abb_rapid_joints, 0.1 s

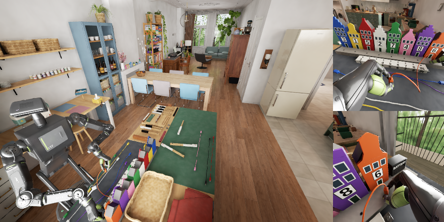R joints 49 20 -53 68 9 -57 108, 690 -146 44, 44 42 -79, 66 -75 -3, 6, tips 15 33 124, 16 63 125, 7 44 64, -10 42 57, -22 41 52. L joints 37 40 -64 124 5 -77 118, 469 78 95, 33 -54 -78, -85 -53 1, 1, tips 15 -37 124, 16 -60 126, 7 -45 63, -11 -43 57, -22 -42 51. Torso joints 438. Base. Camera 1247 -375 1077, -37 78 -51, 91 42 -2
T_ROB_R: MoveAbsJ [48.5,20.1,-53.4,68.2,9.0,-57.4,108.4], vmax, fine, tool0;
T_ROB_R: g_MoveTo 5.6;
T_ROB_R: Set_thumb [15.1,33.1,124.1];
T_ROB_R: Set_index [15.8,63.1,125.1];
T_ROB_R: Set_middle [7.0,44.3,64.5];
T_ROB_R: Set_ring [-10.0,42.1,56.8];
T_ROB_R: Set_little [-21.7,41.2,51.5];
T_ROB_L: MoveAbsJ [36.9,39.6,-64.1,124.3,5.0,-76.8,118.3], vmax, fine, tool0;
T_ROB_L: g_MoveTo 0.9;
T_ROB_L: Set_thumb [15.4,-36.7,123.9];
T_ROB_L: Set_index [16.0,-59.9,126.1];
T_ROB_L: Set_middle [6.6,-45.2,62.8];
T_ROB_L: Set_ring [-10.5,-43.0,56.7];
T_ROB_L: Set_little [-22.3,-41.8,51.5];
Set_torso [437.7];
Set_base [0.0,0.0,0.0];

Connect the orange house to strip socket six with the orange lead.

T_ROB_R: MoveAbsJ [48.4,20.1,-53.4,68.1,9.0,-57.4,108.4], vmax, fine, tool0;
T_ROB_R: g_MoveTo 13.3;
T_ROB_R: Set_thumb [15.1,26.1,124.1];
T_ROB_R: Set_index [14.6,66.5,125.1];
T_ROB_R: Set_middle [7.0,42.2,69.5];
T_ROB_R: Set_ring [-10.0,40.1,63.8];
T_ROB_R: Set_little [-21.7,39.2,56.5];
T_ROB_L: g_MoveTo 0.0;
T_ROB_L: Set_thumb [16.4,-45.6,120.8];
T_ROB_L: Set_index [17.5,-50.0,122.9];
T_ROB_L: Set_middle [6.5,-45.3,62.8];
T_ROB_L: Set_ring [-10.4,-43.0,55.6];
T_ROB_L: Set_little [-21.3,-40.9,51.1];
Set_base [0.0,-0.1,0.0];
